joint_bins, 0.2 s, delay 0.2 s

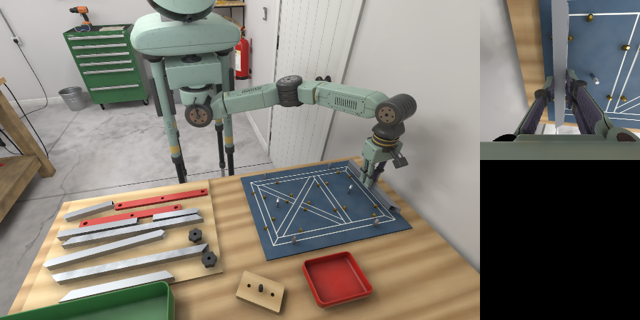R joints -75 103 87 59 85 97 19, 689 473 912, 1 10 -100, -7 -99 -10, 20. Torso joints 590. Base. Camera 1090 -77 1428, -75 21 -63, 28 96 -2

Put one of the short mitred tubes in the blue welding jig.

127 126 129 130 129 126 127 0 128 128 128 128
